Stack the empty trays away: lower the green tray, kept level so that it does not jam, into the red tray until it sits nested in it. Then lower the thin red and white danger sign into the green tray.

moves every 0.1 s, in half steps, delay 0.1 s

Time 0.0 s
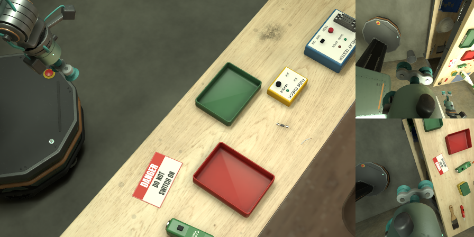C560 R435767429532595503573477436040e396690491 L443759545494592462559473424040e389699619

hold
R507504496499502499500
R520512493499508496500
R539522484496514493500 L500500500
R556530476495520488500
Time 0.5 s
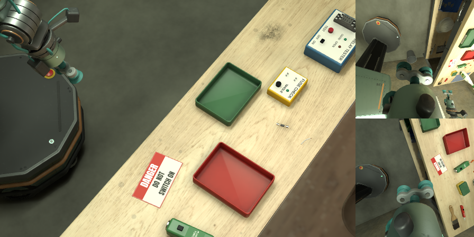C560 R440770427534594499569474432040e399692490 L443758545494592462559473424040e389699619

R571538471495524486500
R581544467497528484500
R585548466498530483500e556540482
R587548465500528482500e556544479
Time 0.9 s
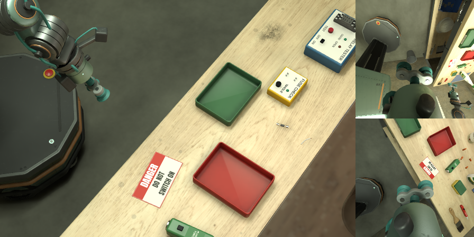C560 R457779420543589490551466421040e409699486 L443759545494592462559473424040e389699619

R588548463504528483500e551544470
R590548465505528485500
R587548465506526486500
R587548465509526486500
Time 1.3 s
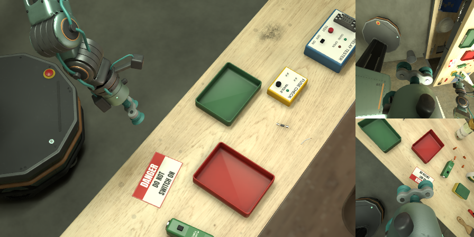C560 R477790412550585484530465411040e420708478 L443759545494592462559473424040e389699619

R587548465513526488500
R587548465515524489500e522536426
R587548465516522491500e509530408
R587548465519524491500e502536398
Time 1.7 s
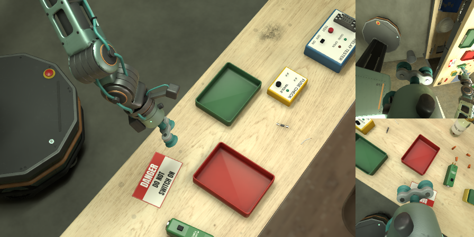C560 R496800405553583484511475404040e425717462 L443759545494592462559473424040e389699619

R585550466520524493500e503552395
R585552469523522496500e505574395
R577548471521520497500e506584408
R562544473517518498500e508588428
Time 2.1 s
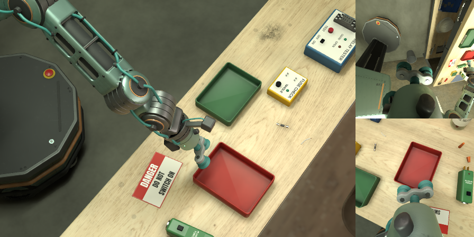C560 R515812398553584489494491401040e427732440 L443759545494592462559473424040e389699619

R544536480516514499500e505578452
R525524489510508499500e504556472
R512514495506504497500
hold
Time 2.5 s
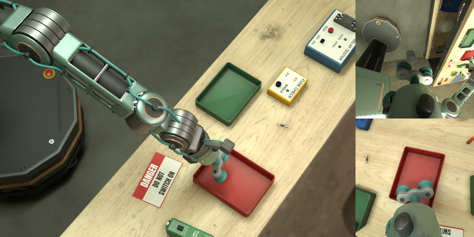C560 R521818395552585493487500401040e428745433 L443759545494592462559473424040e389699619

hold
hold
R500502500
R501510504
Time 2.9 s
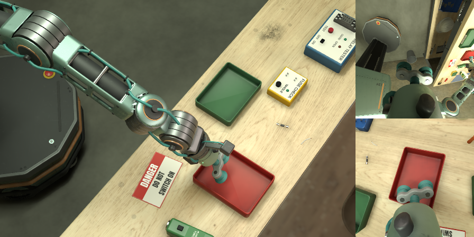C560 R521818395553585493487500401040e428745433 L443759545494592462559473424040e389699619

R501520510
R502532509
R501540504e503526489
R501536501e498522489
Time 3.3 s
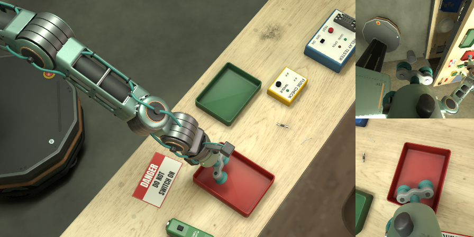C560 R522825396553585493487500401040e428749432 L443759545494592462559473424040e389699619

R500526500
R500518500
R501512501
R494506503500496500500
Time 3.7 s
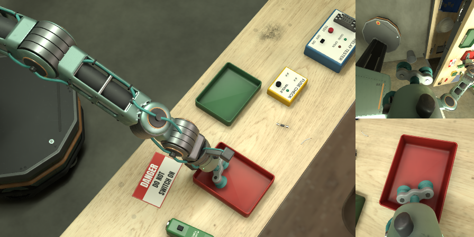C560 R522829396553585493487500401040e429753432 L443759545494592462559473424040e389699619

R486504505501492501500e487488485
R476502506501488501500e483480475
R470500508500484500500e479472476
R470502508500484500500
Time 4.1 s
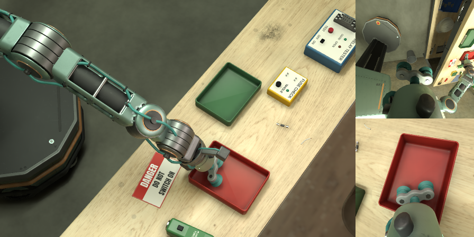C560 R517829398553585498495500400040e425748428 L443759545494592462559473424040e389699619

R471502510500484500500
R477502507500488500500
R484502503500492500500
R491502502500494500500
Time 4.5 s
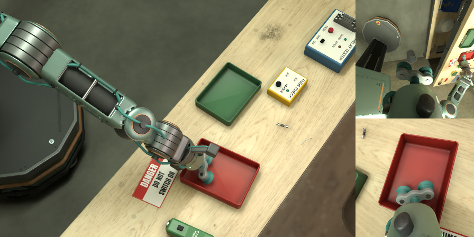C560 R513829399553585502504500400040e422744425 L443759545494592462559473424040e389699619

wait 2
R499502499
R499500499
R500486497
R500470497
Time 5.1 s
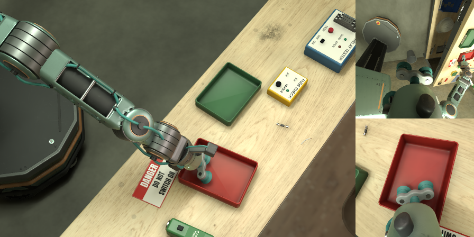C560 R512829399553585503506500400040e422743425 L443759545494592462559473424040e389699619

R501454499497496500500
R501446504493490501500
R503450516487482504500
R506460527483474505500
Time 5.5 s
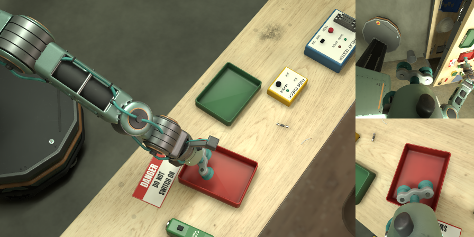C560 R512819399552585502511496401040e421736427 L443759545494592462559473424040e389699619

R508472536483470505500
R509480543483468505500
R509486546483468505500
R510490550484468506500
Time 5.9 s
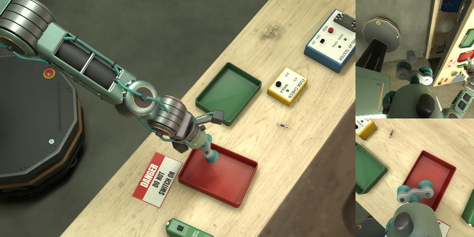C560 R514813408549587502534484407040e423731434 L443759545494592462559473424040e389699619

R509494549484468506500
R510498547487468506500
R512500549488468508500
R510500547488468508500
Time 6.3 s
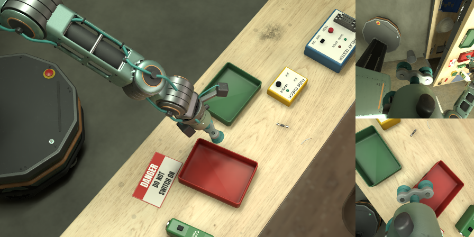C560 R516812419544590504556476421040e427730442 L443759545494592462559473424040e389699619

R509502549490466507500
R509502549491466508500
R510504547492466510500
R510506547494466508500
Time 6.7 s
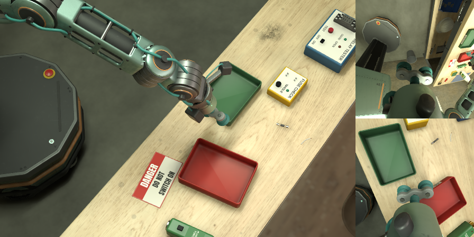C560 R519813430536593507576474440040e430732448 L443759545494592462559473424040e389699619

R509512546497466508500
R509514543497468508500
R507518534498472507500
R504518526500476506500
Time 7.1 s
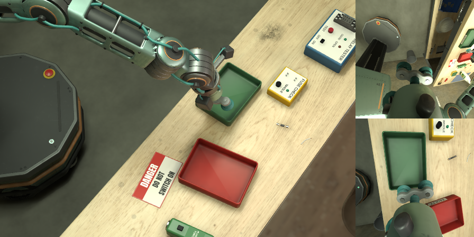C560 R521815440528595511590478462040e434738452 L443759545494592462559473424040e389699619

R503514516500482503500
R501510507500490503500
R500506503501496501500
hold
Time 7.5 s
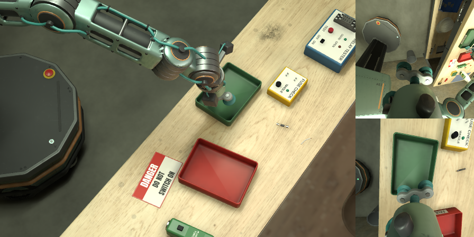C560 R521818443524596514594481473040e435742452 L443759545494592462559473424040e389699619

hold
hold
R504510499
R509524498
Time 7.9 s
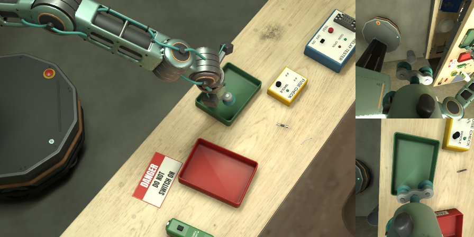C560 R522819443524596515594481473040e435743452 L443759545494592462559473424040e389699619

R507534499499500499500
R503536500
R501532501
R501522501
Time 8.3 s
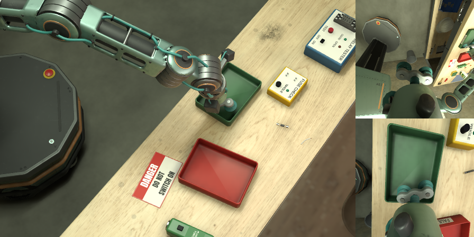C560 R523827442524596514594480473040e437749452 L443759545494592462559473424040e389699619

R503518503
R507514505
R507512505
R506510503
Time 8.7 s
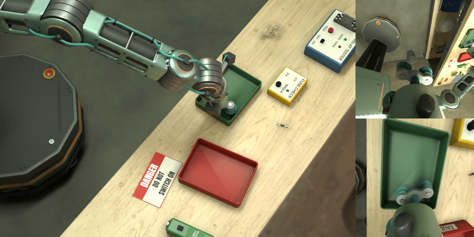C560 R524830443524596514594480473040e437753452 L443759545494592462559473424040e389699619

R504506502
hold
hold
R499500499500500500460
hold
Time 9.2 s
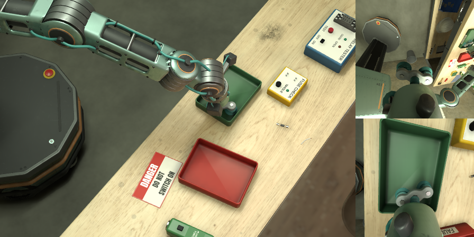C560 R524831443524596514594480473040e438754452 L443759545494592462559473424040e389699619

hold
hold
hold
hold
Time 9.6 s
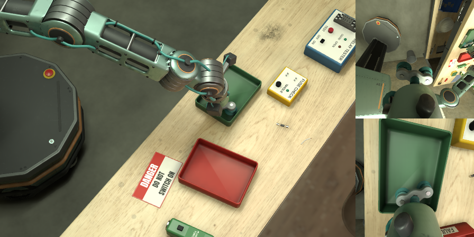C560 R524831443524596514594480473000e438754452 L443759545494592462559473424040e389699619

hold
hold
R501486501
R501468499
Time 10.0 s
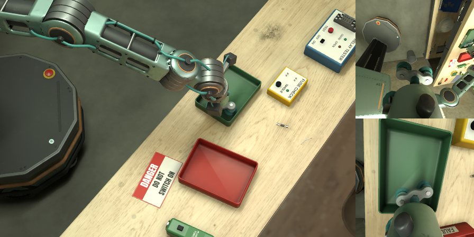C560 R524831443523596513594481473000e438754452 L443759545494592462559473424040e389699619

R500450492501506499500
R499440484501514499500
R499448472500524497500
R498464462500532497500
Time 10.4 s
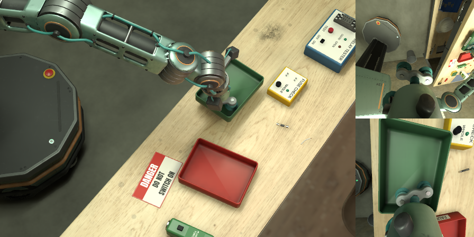C560 R524820441524596512592481466000e436745451 L443759545494592462559473424040e389699619

R498480459501534499500
R498488456500534497500
R495494456499534499500
R494498457499534499500
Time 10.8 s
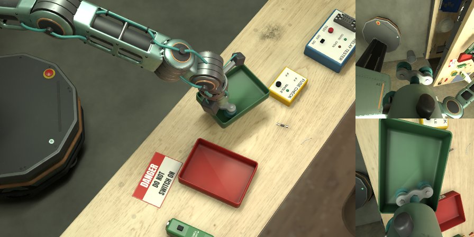C560 R523815431527596505580481443000e434743449 L443759545494592462559473424040e389699619

R494498457499534499500
R491500457499534499500
R489500458499536499500
R489500458499536499500
